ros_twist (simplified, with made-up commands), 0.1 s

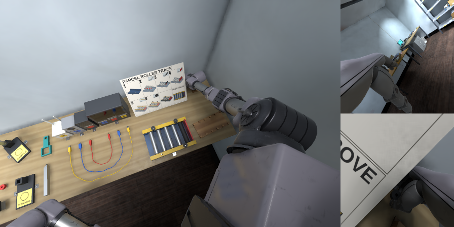R 393 -656 17, 0 0 -100, 86 -51 0, 25, tips 15 25 125, 22 65 125, 5 65 126, -11 40 66, -27 37 59. L 436 495 297, -26 37 -89, 11 -91 -41, 96, tips 15 12 123, 26 -105 124, 5 -106 125, -16 -106 122, -40 -102 103. Base. Head -60 68. Camera 188 -49 924, 19 -32 -93, -87 -50 0

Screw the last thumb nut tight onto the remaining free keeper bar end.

right_twist: {linear: {x: 0.000, y: 0.000, z: 0.000}, angular: {x: 0.00, y: 0.00, z: 0.00}}
right_gripper: {position: 0.008}
right_thumb: {thumb_x: 0.005, thumb_y: 0.022, thumb_z: -0.001}
right_index: {index_x: 0.000, index_y: -0.011, index_z: -0.001}
right_middle: {middle_x: 0.000, middle_y: 0.000, middle_z: 0.000}
right_ring: {ring_x: 0.000, ring_y: 0.000, ring_z: -0.010}
right_little: {little_x: 0.000, little_y: 0.000, little_z: -0.010}
left_twist: {linear: {x: 0.000, y: 0.000, z: 0.000}, angular: {x: 0.00, y: 0.00, z: 0.00}}
left_gripper: {position: 0.096}
left_thumb: {thumb_x: 0.000, thumb_y: 0.000, thumb_z: 0.000}
left_index: {index_x: 0.000, index_y: 0.000, index_z: 0.000}
left_middle: {middle_x: 0.000, middle_y: 0.000, middle_z: 0.000}
left_ring: {ring_x: 0.000, ring_y: 0.000, ring_z: 0.000}
left_little: {little_x: 0.000, little_y: 0.000, little_z: 0.000}
cmd_vel: {linear: {x: 0.000, y: 0.000}, angular: {z: 0.00}}
head: {pan: 0.00, tilt: 0.00}
